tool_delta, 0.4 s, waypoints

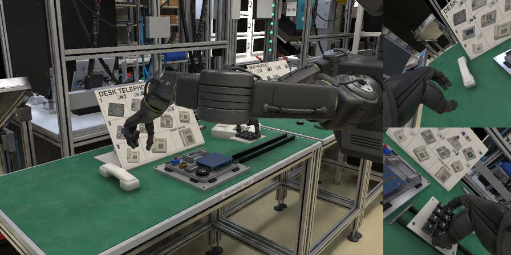R 215 412 1290, 0 100 0, -71 0 70, 67, tips 13 0 104, 20 79 106, 5 79 105, -8 34 48, -18 34 43. L -138 334 936, 2 100 1, 88 -1 -48, 31, tips 13 -17 104, 20 -61 105, 5 -62 105, -8 -34 56, -18 -33 50. Base. Camera 506, 0 29 96, 100 0 0

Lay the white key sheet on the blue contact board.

R644502491499500500486t501520500i499489501m500491500r500500500l500500500 L500500500500500500501t500500500m500500500r500500500l500500500 B500500500
